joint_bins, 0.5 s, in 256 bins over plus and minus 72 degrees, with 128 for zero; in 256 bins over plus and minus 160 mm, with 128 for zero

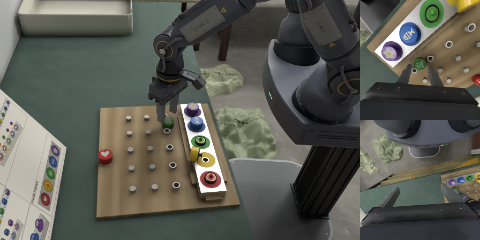R joints -14 6 28 107 -18 81 46, 312 -85 306, 0 0 -100, 0 100 0, 110. L joints -6 43 -3 97 -26 45 -12, 493 176 52, 0 0 -100, 58 81 0, 44. Torso joints 527. Base. Camera 491 890 679, -4 -74 -67, -100 -2 7

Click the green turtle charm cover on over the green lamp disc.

128 128 128 128 128 128 128 255 130 133 128 128 126 123 126 103 128 128 128 128
